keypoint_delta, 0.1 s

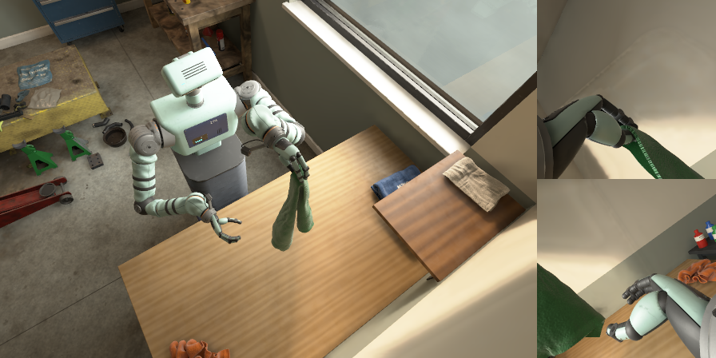R -88 1054 356, 99 14 -3, -3 0 -100, 46, tips 13 10 104, 18 69 105, 3 69 106. L 105 660 369, 50 65 -58, -42 76 49, 0, tips 13 -31 105, 19 -43 106, 4 -42 105. Base. Camera 1342, 2 88 48, 100 -3 0

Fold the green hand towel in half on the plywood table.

R500500500t500500500i500500500 L500500500t502476489i497515493m500508496 B500500500
